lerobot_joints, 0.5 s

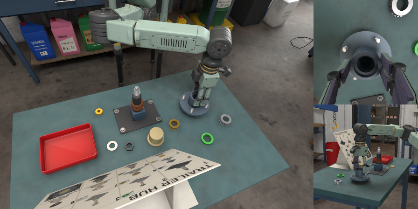R joints 32 109 -82 100 -70 95 -18, 685 177 81, 0 0 -100, 100 -2 0, 56. Torso joints 607. Base. Camera 1107 -88 642, -57 14 -81, 15 99 7
{"j1.pos": 31.8, "j2.pos": 109.0, "j3.pos": -81.7, "j4.pos": 100.0, "j5.pos": -69.9, "j6.pos": 94.5, "j7.pos": -18.3, "grip.pos": 46, "t1.pos": 607.2, "forward.pos": 0.0, "left.pos": 0.0, "turn_left.pos": 0.0}

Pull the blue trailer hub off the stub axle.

{"j1.pos": 32.1, "j2.pos": 108.3, "j3.pos": -83.4, "j4.pos": 101.2, "j5.pos": -70.7, "j6.pos": 92.8, "j7.pos": -18.0, "grip.pos": 56, "t1.pos": 606.4, "forward.pos": -0.2, "left.pos": 0.1, "turn_left.pos": 0.0}
